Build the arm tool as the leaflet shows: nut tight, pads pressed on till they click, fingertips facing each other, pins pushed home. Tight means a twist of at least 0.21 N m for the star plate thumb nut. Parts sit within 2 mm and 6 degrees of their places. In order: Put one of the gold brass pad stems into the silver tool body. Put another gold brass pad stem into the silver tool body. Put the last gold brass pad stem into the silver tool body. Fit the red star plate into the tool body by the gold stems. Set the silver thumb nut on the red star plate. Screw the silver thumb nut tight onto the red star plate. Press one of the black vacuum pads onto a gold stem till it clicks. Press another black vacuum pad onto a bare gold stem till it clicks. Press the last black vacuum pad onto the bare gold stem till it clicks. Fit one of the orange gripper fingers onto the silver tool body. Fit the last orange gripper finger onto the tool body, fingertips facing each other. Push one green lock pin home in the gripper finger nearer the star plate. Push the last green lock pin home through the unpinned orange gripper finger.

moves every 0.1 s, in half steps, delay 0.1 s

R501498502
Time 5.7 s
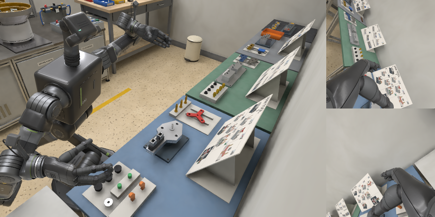C538 R464622349576505565565501424096t515488623i521606624m504606625r487607622l472604602e371686355 L506595503549509413418472451096t515512623i521394624m504394625r487393622l472396602e463629596

R500492500 L498492501
R498478501e507486502 L497478503e509488495
R496460501499500498500e511472504 L497460503499500498500e509474492
R497446503e510458502 L498448501e512466490
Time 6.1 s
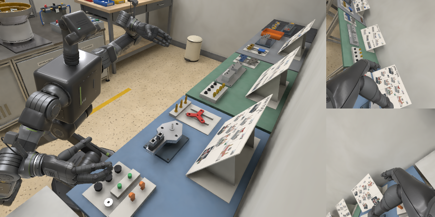C538 R464619349576504564564500424096t515488623i521606624m504606625r487607622l472604602e371685354 L505592504549508413418472451096t515512623i521394624m504394625r487393622l472396602e464628595

R498444501e507450497 L498442501e519462485
R503448500e505450496 L502448499e514462486
R504458499e503458500 L504458499e508466491
R504462499e503462503 L504462499e503468495
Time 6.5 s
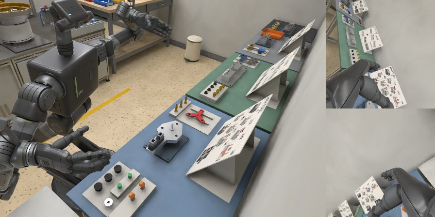C538 R463608349576504565565500424096t515488623i521606624m504606625r487607622l472604602e373675354 L505581504549508413417472451096t515512623i521394624m504394625r487393622l472396602e467620593

R503464500e502462506 L506464501e502470493
R503470500501500502500e502466509 L506470501e499472496
R504482499e503478510 L504484499501500502500e499482498
Re503492507 L504496499e500494497
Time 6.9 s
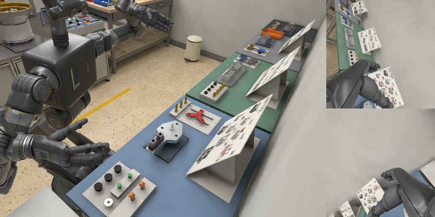C538 R463601349576504565565500424096t515488623i521606624m504606625r487607622l472604602e374668355 L505574504549508413417472451096t515512623i521394624m504394625r487393622l472396602e467614591

hold
hold
hold
hold
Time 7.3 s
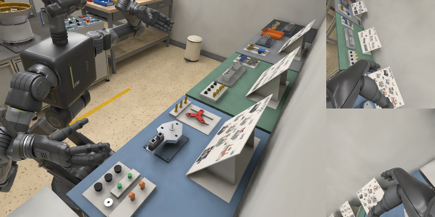C538 R464601349576504565565501424096t515488623i521606624m504606625r487607622l472604602e374667356 L506574503549509413418472451096t515512623i521394624m504394625r487393622l472396602e467613591

B501502496
B503510484
B506520467
B509529450
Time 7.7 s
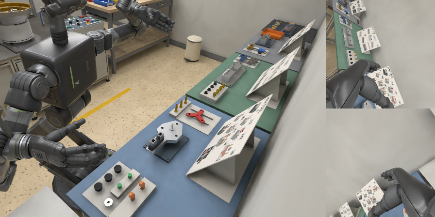C538 R461602348578504562562501422096t515488623i521606624m504606625r487607622l472604602e373667358 L507573501546509412416473453096t515512623i521394624m504394625r487393622l472396602e470613591

B511536438
R507498505 B512540433
B513540433
B512536438
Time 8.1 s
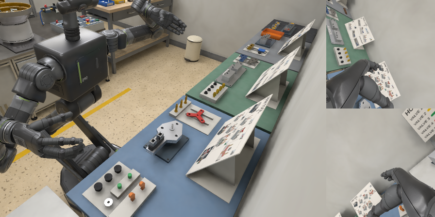C538 R448601354588505547547500412096t515488623i521606624m504606625r487607622l472604602e362667375 L520574496530509405409472469096t515512623i521394624m504394625r487393622l472396602e496613590

B510530447
B507522461
B504512479
hold
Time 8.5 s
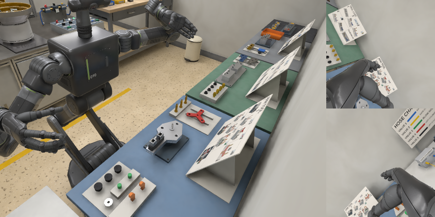C538 R438601357594505535535501406096t515488623i521606624m504606625r487607622l472604602e355667393 L530574488516509402406472482096t515512623i521394624m504394625r487393622l472396602e522613583

hold
hold
hold
hold
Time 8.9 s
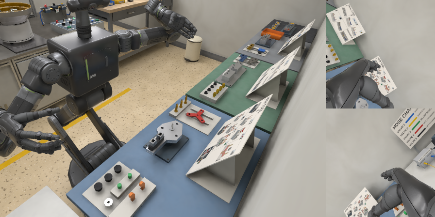C538 R437601356594504534534501406096t515488623i521606624m504606625r487607622l472604602e355667394 L529574487516509402406473482096t515512623i521394624m504394625r487393622l472396602e524613583

hold
hold
hold
hold
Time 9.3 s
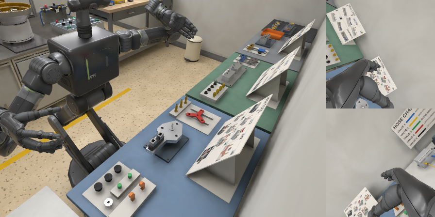C538 R437601357594504534534501406096t515488623i521606624m504606625r487607622l472604602e355667394 L529574487516509402406472482096t515512623i521394624m504394625r487393622l472396602e524613583

Lm500502500
Li498500500m500519499r500511501l500502501
Li496500500m500544485r500542494l502524507
Li495500500m502554462r502563467l506554496
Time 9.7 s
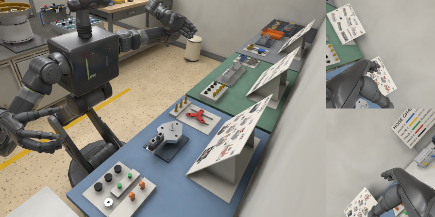C538 R437601357594504534534501406096t515488623i521606624m504606625r487607622l472604602e355667394 L529574487516509402406472482096t515512623i520394624m504407625r487401622l472398603e524613583

Lm502540457r503550448l507560468
Li498500500m502517470l505537455
Ll501510466
Lm500501494l500500486
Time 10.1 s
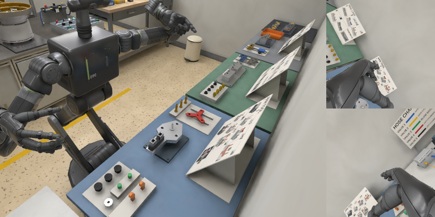C538 R437601357594504534534501406096t515488623i521606624m504606625r487607622l472604602e355667394 L529574487516509402406472482071t515512623i516395624m506457580r490461572l479462570e524613583

Lm500500495r500499495l500499494
Rm500498500
Ri498500500m500481499r500489501l500498501 Lr500500498
Ri496500500m500456485r500458494l502476507 Lr500500499
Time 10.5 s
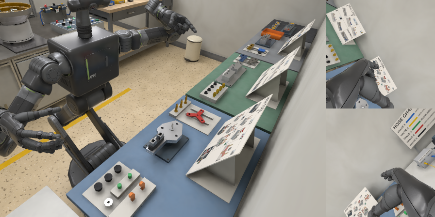C538 R437601357594504534534501406096t515488623i521606624m504604625r487606622l472604602e355667394 L529574487516509402406472482072t515512623i515394624m506457574r490460567l479461560e524613583

Ri495500500m502445462r502437467l506446496
Rm502460457r503451448l507440468
Ri498500500m502484470l505463455
Rm501496488l501490466
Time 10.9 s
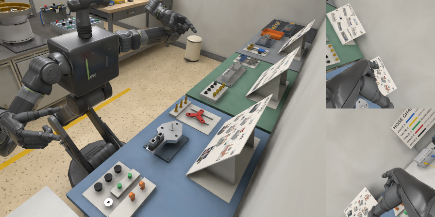C538 R437601357594504534534501406072t515488623i516604624m506545585r490540580l478541585e355667394 L529574487516509402406472482072t515512623i515394624m506457574r490460566l479461560e524613583

Rm500499494l500500486
Rm500500495r500500495l500501494
R503500500
R508500504497498503500
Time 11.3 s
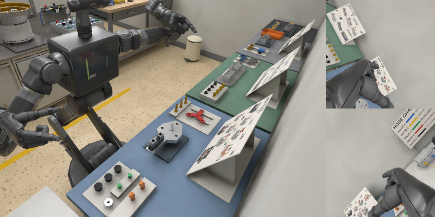C538 R437601357594504534534501406072t515488623i515606624m506544575r490540568l479539561e355667394 L529574487516509402406472482072t515512623i515394624m506457574r490460566l479461560e524613583

R518502506493494503500
R528504509487492506500e511494488
R537506514479490509500e517494483
R546508519474486513500e519490479
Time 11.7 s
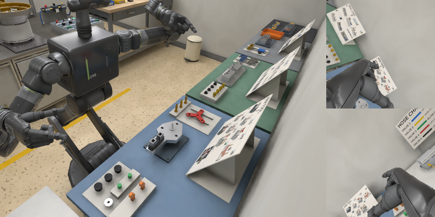C538 R441602359592510538538495408072t515488623i515606624m506544574r490540566l479539560e356666393 L529574487516509402406472482072t515512623i515394624m506457574r490460566l479461560e524613583

R556512524470482514500e520486476
R559516529466480515500e521482475
R563520534459476515500e524480473
R564522535453474518500e526476469
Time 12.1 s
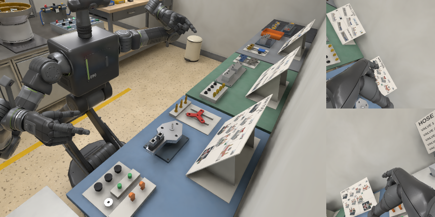C538 R452606364584529545552479417072t515488623i515606624m506544574r490540566l479539560e360663388 L529574487516509402406472482072t515512623i515394624m506457574r490460566l479461560e524613583

R566526537448472519500e526472469
R564532538445472518500e526470469
R561536538443470518500e525468470
R557542536440468518500e523464471
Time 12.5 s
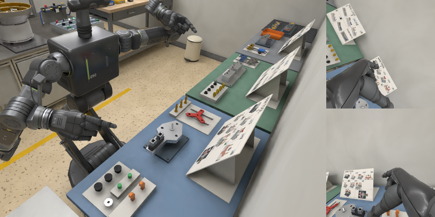C538 R465613372569557545571460442072t515488623i515606624m506544574r490540566l479539560e366657382 L529574487516509402406472482072t515512623i515394624m506457574r490460566l479461560e524613583

R551544531439468516500e520460474
R544550526439466516500e517460473
R536552520439466516500e516458475
R528552513441466516500e514458479
